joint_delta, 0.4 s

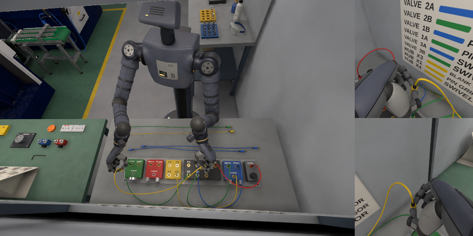R joints 46 12 -40 93 2 -82 97, 688 -68 243, 46 45 -77, 71 -71 2, 2, tips 17 34 107, 18 57 109, 6 45 63, -11 43 55, -22 42 51. L joints 22 14 -3 124 -15 -100 82, 563 316 264, 62 -17 -77, -29 -96 -1, 2, tips 18 -34 107, 18 -57 108, 6 -45 63, -10 -43 55, -22 -42 50. Torso joints 806. Base. Camera 730 314 1053, -44 -22 -87, -31 95 -8

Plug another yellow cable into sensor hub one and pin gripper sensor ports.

R447454406450394543623498t502510495i502490494m500500499r500500500l500500500 L441494416493477557571498t501492496i502509494m500500500r500500500l500500501 B500500500
